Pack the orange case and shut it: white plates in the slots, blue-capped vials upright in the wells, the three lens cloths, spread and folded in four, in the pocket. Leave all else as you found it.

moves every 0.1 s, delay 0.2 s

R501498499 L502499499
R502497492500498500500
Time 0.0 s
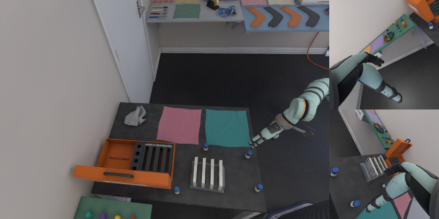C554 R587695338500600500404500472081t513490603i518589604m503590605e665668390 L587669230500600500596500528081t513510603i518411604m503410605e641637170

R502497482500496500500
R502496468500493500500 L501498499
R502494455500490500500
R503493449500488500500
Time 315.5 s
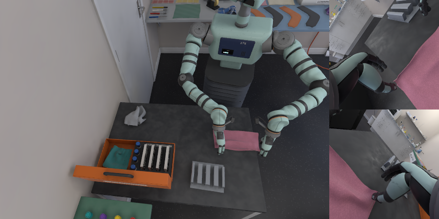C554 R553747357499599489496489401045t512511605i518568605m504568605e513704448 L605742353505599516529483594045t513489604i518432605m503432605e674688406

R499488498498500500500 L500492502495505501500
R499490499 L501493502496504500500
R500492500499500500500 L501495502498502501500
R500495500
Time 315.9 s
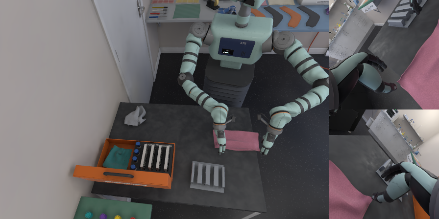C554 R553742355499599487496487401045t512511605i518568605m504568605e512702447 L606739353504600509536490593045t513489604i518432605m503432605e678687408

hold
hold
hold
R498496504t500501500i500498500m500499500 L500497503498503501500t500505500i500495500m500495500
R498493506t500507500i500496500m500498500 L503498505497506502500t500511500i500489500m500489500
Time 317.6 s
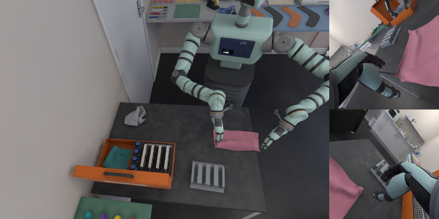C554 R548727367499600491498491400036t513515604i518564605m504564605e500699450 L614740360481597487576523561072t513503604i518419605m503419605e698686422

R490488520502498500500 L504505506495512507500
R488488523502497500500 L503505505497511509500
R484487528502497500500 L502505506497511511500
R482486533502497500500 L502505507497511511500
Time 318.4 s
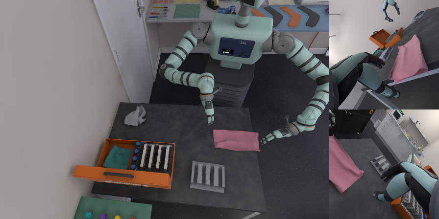C554 R537715389500600495505495400036t513515604i518564605m504564605e481695464 L616746364450586488581551529072t513503604i518419605m503419605e698708433

R481485535502496500500 L500508505497511511500e478526502
R481485536502496500500 L500509505498511511500e475525500
R481484535502497500500 L500509506498511510500e474521497
R481485534503497500500 L500509506497511509500e473516494
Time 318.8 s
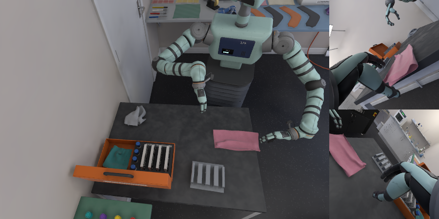C554 R530710402500600496510496401036t513515604i518564605m504564605e473691472 L616749366437577493576563515072t513503604i518419605m503419605e692717434

R483486531503497500500 L500508505497510509500e474512492
R486488527502498500500 L500506504498508508500e476508491
R489491521 L500504503499506505500e481504492
R492493515501499500500 L500503503499505503500e486501493
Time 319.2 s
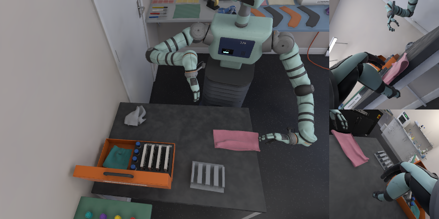C554 R522704417500600498515499401036t513515604i518564605m504564605e464684486 L616753368425566501566575501072t513503604i518419605m503419605e681724433

R497496508
hold
R500498501
R500498501
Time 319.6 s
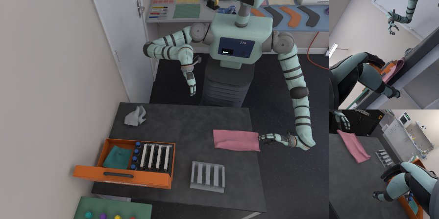C554 R519702423500600500516500401036t513515604i518564605m504564605e461681493 L616755369421561506561579495072t513503604i518419605m503419605e675726431

hold
hold
hold
R501499500 L501499501
hold
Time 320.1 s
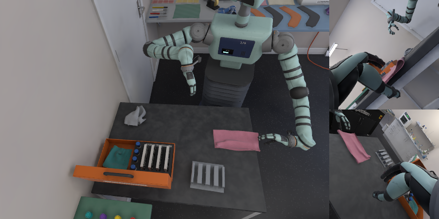C554 R519702423500600500516500401036t513515604i518564605m504564605e461680493 L616755369422562506562579495072t513503604i518419605m503419605e675726431

hold
hold
L497498501
L494498502e492503500
L491498502e490505501
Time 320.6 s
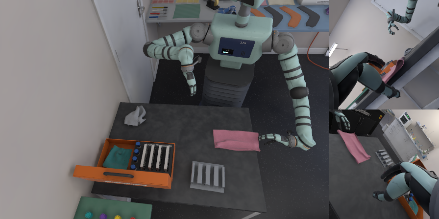C554 R519702423500600500516500401036t513515604i518564605m504564605e461680492 L616755369422562506562579495072t513503604i518419605m503419605e675726431

L488498502e490505500
L487498502e491505500
L487498502e491505500
L487497502e490505500
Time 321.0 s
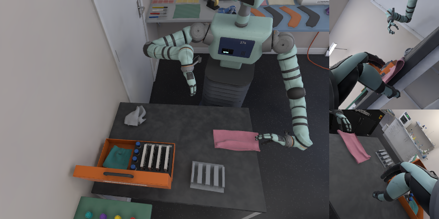C554 R519702423500600500516500401036t513515604i518564605m504564605e461680493 L611755369422562506562579495072t513503604i518419605m503419605e671728432

L487496502e490505501
R500498501 L488495503
L489494503
L492492502
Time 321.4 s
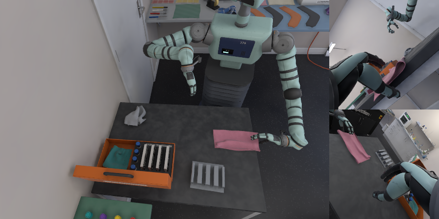C554 R519702423500600500516500401036t513515604i518564605m504564605e461680492 L605754370422562506562579495072t513503604i518419605m503419605e668730432

L495489501
L497488501
L499489501
L501491501
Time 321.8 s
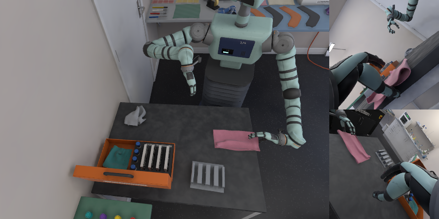C554 R519702423500600500516500401036t513515604i518564605m504564605e461680492 L603750370422562506562578495072t513503604i518419605m503419605e668731433

L501493501
L500495501
hold
hold
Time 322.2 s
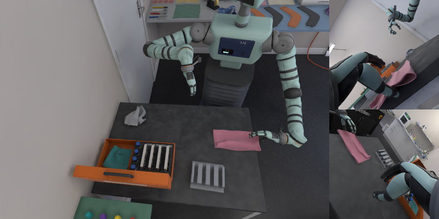C554 R519702423500600500516500401036t513515604i518564605m504564605e461680492 L603748370422562506562578495072t513503604i518419605m503419605e669730433

Lt500497500i500503500m500503500
Lt500495500i500505500m500505500
Lt500495500i500505500m500505500
Lt500495500i500505500m500505500
Lt500495500i500505500m500505500
Lt500495500i500505500m500505500
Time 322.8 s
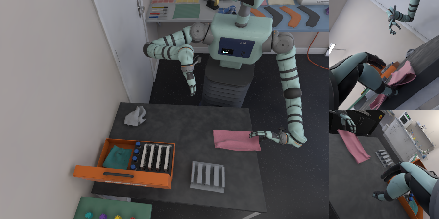C554 R519702423500600500516500401036t513515604i518564605m504564605e461680492 L603748370422562506562579495061t513498605i518424605m503424605e669730433

Lt500496500i500505500m500505500
Lt500496500i500505500m500505500
Lt500496500i500505500m500505500
Lt500496500i500505500m500505500
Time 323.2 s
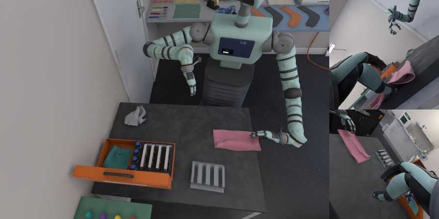C554 R519702423500600500516500401036t513515604i518564605m504564605e461680492 L603748370422562506562579495050t513493605i517430605m503430605e669730433

Lt500496500i500505500m500505500
Lt500496500i500505500m500505500
Lt500496500i500505500m500505500
Lt500496500i500505500m500505500
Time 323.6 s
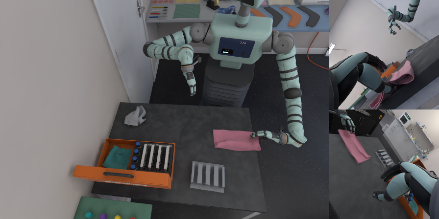C554 R519702423500600500516500401036t513515604i518564605m504564605e461680492 L603748370422562506562579495040t513488605i517436605m503436605e669730433

Lt500496500i500505500m500505500
Lt500495500i500505500m500505500
Lt500495500i500505500m500505500
Lt500495500i500505500m500505500
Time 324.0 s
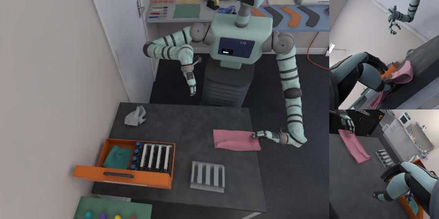C554 R519702423500600500516500401036t513515604i518564605m504564605e461680492 L603748370422562506562579495029t513484605i517442605m503442605e669730433

Lt500495500i500505500m500505500
Lt500495500i500505500m500505500
Lt500495500i500505500m500505500
Lt500495500i500505500m500505500
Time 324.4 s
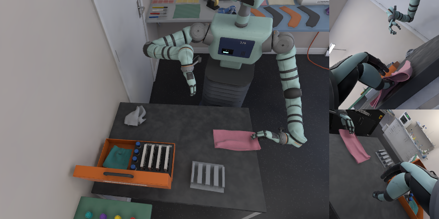C554 R519702423500600500516500401036t513515604i518564605m504564605e461680492 L603748370422562506562579495018t513478605i517448605m503448605e669730433

Lt500495500i500506500m500505500
Lt500495500i500506500m500505500
Lt500494500i500506500m500505500
Lt500494500i500506499m500505500
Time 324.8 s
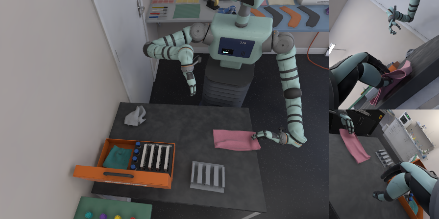C554 R519702423500600500516500401036t513515604i518564605m504564605e461680492 L603748370422562506562579495006t513473605i517454606m503454605e669730433

L501499501t500494500i500506499m500505500
Lt500493499m500506499
L501499501i500503499m500503499
L501499501t501488496i499507497m500504497
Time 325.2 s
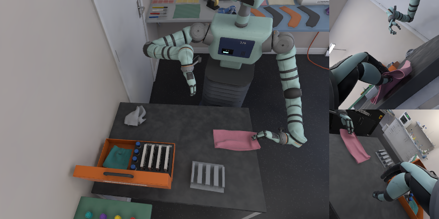C554 R519702423500600500516500401036t513515604i518564605m504564605e461680492 L603748370422562506562579495000t513470606i518457606m503458606e669730433

L501499501t502481493i498512495m501506497
L501500501t502475490i498516493m501508496
Lt503476490
L501499501
L501499501t503475490i499516493m501507496
